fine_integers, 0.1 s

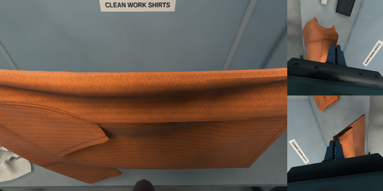R 295 -309 1335, 61 1 -79, -79 0 -61, 4. L 291 322 1332, 61 0 -79, 79 1 61, 4. Base. Head 0 40. Camera 115 0 1431, 77 0 -64, 0 -100 0
29507,-30906,133547,-18425,18384,-6232,398,29063,32224,133235,18324,18474,6265,358,0,0,0,5,6992

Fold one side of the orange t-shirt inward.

27801,-31007,133263,-18364,18338,-6466,503,27314,32226,133007,18261,18418,6346,54,-19,13,0,5,6997
